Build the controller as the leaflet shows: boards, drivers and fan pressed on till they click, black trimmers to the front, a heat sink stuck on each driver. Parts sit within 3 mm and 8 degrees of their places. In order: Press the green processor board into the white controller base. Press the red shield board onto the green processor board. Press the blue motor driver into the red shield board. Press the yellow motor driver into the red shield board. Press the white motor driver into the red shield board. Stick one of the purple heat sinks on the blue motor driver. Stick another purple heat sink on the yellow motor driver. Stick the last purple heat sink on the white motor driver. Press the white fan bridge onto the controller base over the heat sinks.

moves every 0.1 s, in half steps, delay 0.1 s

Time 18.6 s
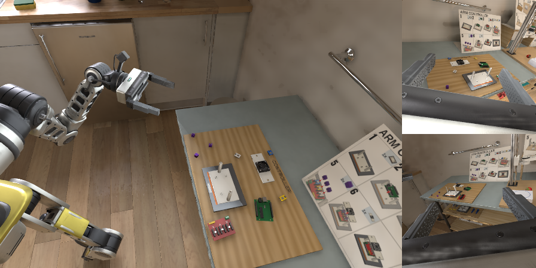C550 R452609200574507567568499426110e363653187 L482620382595514473472504404110e384668387

hold
B501500503
B502500510
B504500519
B506500529
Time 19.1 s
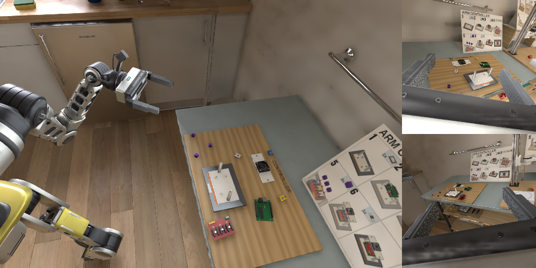C550 R456609202571507570570499428110e367653186 L480620385596514475475504403110e383668387

R502500501 L499500502 B508500538
B510501547
B512501554
R501500503 B513501561
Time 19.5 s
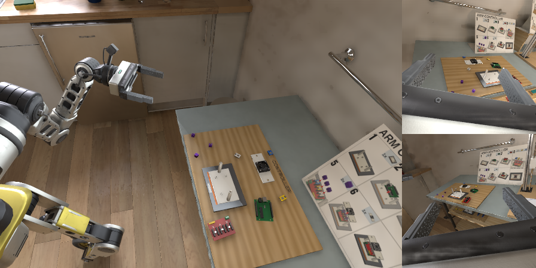C550 R473609214561507579579499439110e388653186 L471620399598514489488504401110e374668386

L500500500 B514501566
B515501571
R502500501 B515501575
B516501577
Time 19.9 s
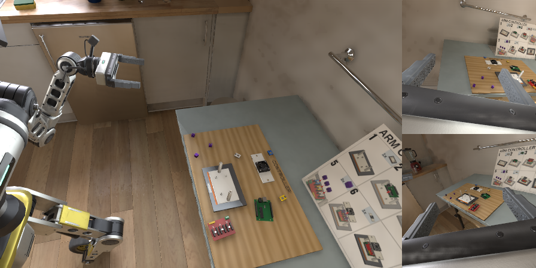C550 R496609237542507590591499458110e418653190 L453620416598514511510504401110e362668383

B517501578
B517501579
B516501578
L497500501 B515501575
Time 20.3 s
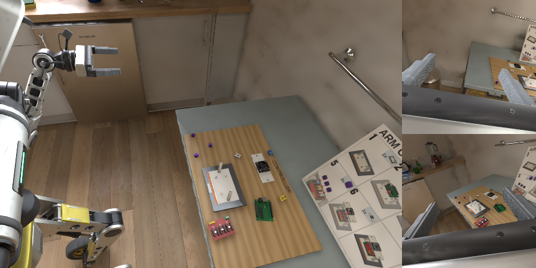C550 R514609267519507598598499481110e451653203 L430620431593514534534504406110e349668377

B515501571
L500500500 B514501567
B513501561
B511501554
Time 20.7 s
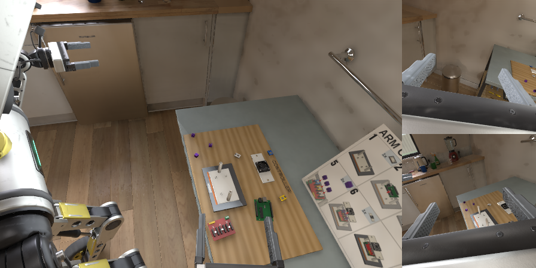C550 R524609296498507600600499502110e475653220 L407620439584514553553504415110e340668369

R499500497 L502500501 B510500546
B508500538
B506500530
B504500521
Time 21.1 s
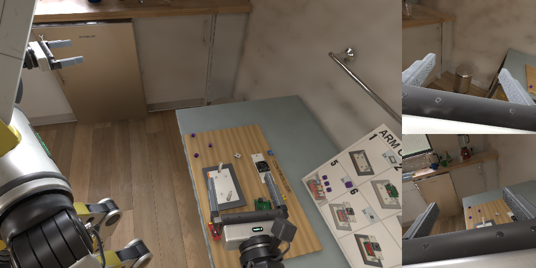C550 R527609314486507599599499514110e487653233 L394620441577514563563504422110e335668364

L501500498 B502500511
R502500496 L503500499
hold
hold
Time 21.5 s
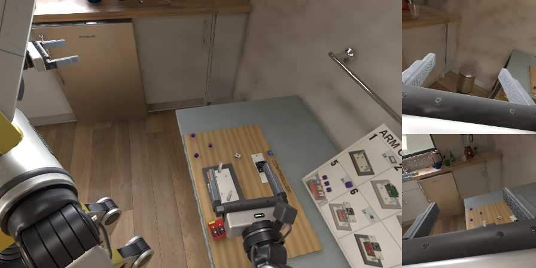C550 R527609316484507599599499516110e489653235 L392620441576514564564504423110e334668363

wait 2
R499500502
R500500506500498500500
R499498513500496500500
R498498521498494499500
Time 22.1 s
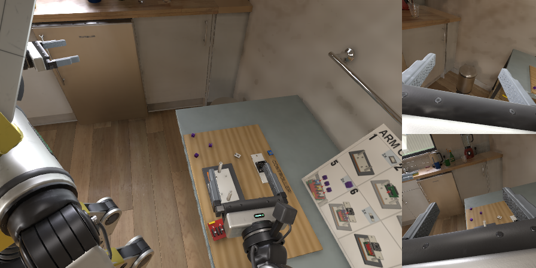C550 R527609317483507598599499517110e490653235 L392620441576514564564504423110e334668363

R496498526498492499500e521492513
R493500532496492498500e524492516
R494500536494490498500e526488515
R494500541494490500500e531482515
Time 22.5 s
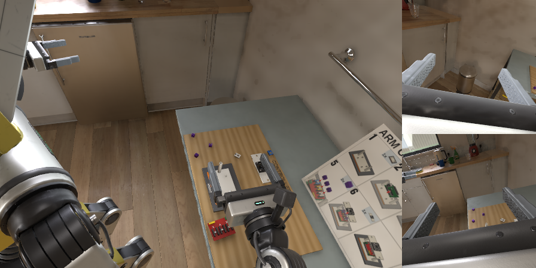C550 R526609323477510597597499523110e495650238 L392620441576514564564504423110e334668363

R493502544494490500500e533480516
R490504546493488497500e534476516
R492506546489488495500
R494510547486490497500
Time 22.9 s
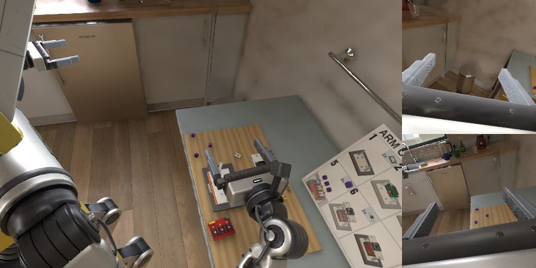C550 R524609333469516594595499532110e503644241 L392620441576514564564504423110e334668363

R494514545484492496500
R496518542485494494500e531462513
R500522537483496493500e529456508
R507526531481498492500e526454504
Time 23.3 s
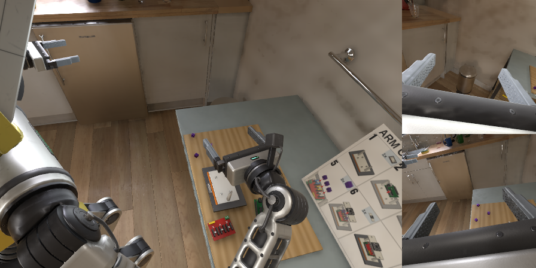C550 R523613343464528589593500538110e510636244 L392620441576514564564504423110e334668363

R512528524480500492500e523452501
R519532517479502493500e520450498
R527534509479506493500e517450496
R535536499480508492500e512450492
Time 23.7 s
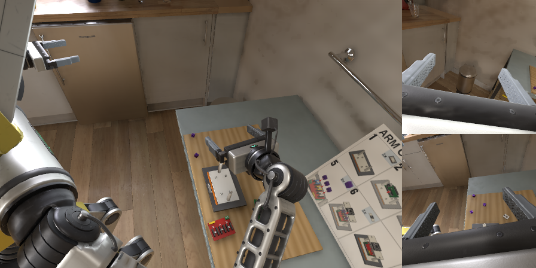C550 R526620348466543583593501537110e515625244 L392620441576514564564504423110e334668363

R541536491480510492500e508452490
R544536483479514493500e503456486
R547536476481516494500e500460485
R550534469481516494500e497462481
